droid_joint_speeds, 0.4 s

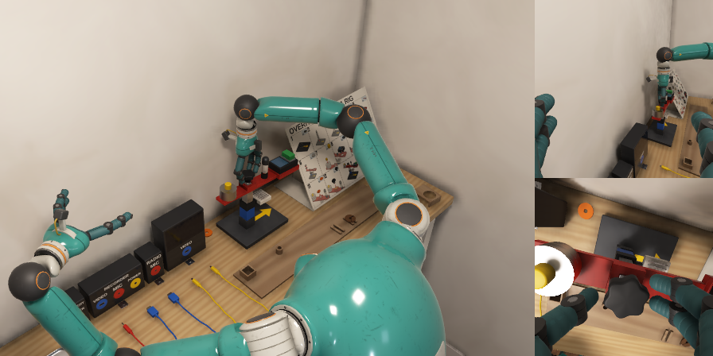R joints 114 54 -92 72 -68 89 -68, 555 -192 227, 0 0 -100, 32 -95 0, 49, tips 0 -33 145, 12 33 146, -12 32 146. L joints 56 49 39 93 103 -97 62, 467 343 468, 50 -87 -7, -87 -49 -11, 126, tips 0 75 145, 12 -74 147, -12 -74 147. Torso joints 476. Base. Camera -445 738 1297, 55 -56 -62, -70 -71 2

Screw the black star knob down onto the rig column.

[-0.10, 0.02, 0.20, 0.03, -0.12, 0.09, -2.14, 0.61, 0.000, 0.000, 0.000, 0.000, 0.000, 0.000, 0.000, 0.000, 0.000, 0.00, 0.00, 0.00, 0.00, 0.00, 0.00, 0.00, 0.00, 0.000, 0.000, 0.000, 0.000, 0.000, 0.000, 0.000, 0.000, 0.000, -0.001, 0.000, 0.000, 0.000]
